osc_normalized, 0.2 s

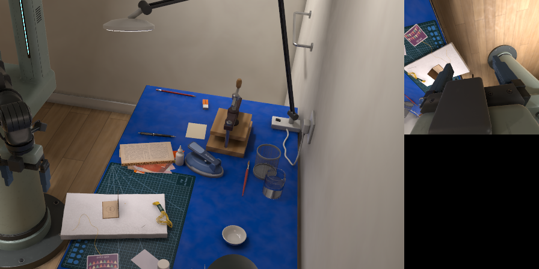R 566 434 188, 0 0 -100, 0 -100 0, 94. Camera 1457 980 1119, -79 -8 -60, -16 98 8

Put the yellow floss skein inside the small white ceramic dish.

[0.000, 0.000, 0.000, 0.000, 0.000, 0.000, -0.94]
